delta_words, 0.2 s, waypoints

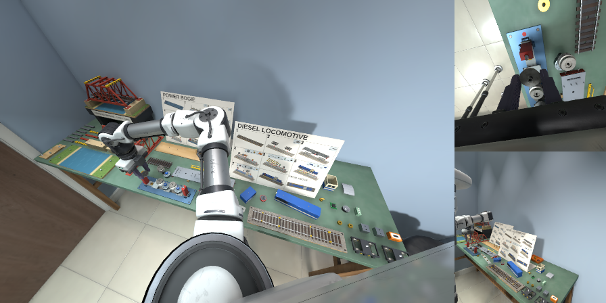R -373 564 393, 8 100 -2, 28 0 96, 33. Base. Camera 675, 0 73 68, 100 0 0

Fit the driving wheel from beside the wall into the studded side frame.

R down 18 away 1 close 33 B500500500
